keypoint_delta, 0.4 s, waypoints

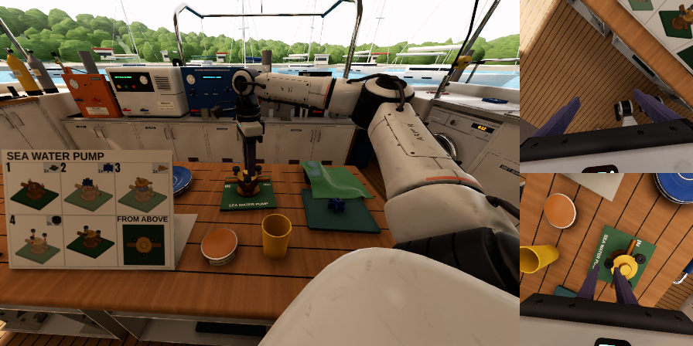R -33 302 492, 0 100 0, -29 0 96, 34. L -468 287 0, 0 100 0, 69 0 72, 128. Base. Head -46 33. Camera 446, 0 54 84, 100 0 0

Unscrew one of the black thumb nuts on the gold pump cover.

R490535504500501499500501499 L500500501 B500500500
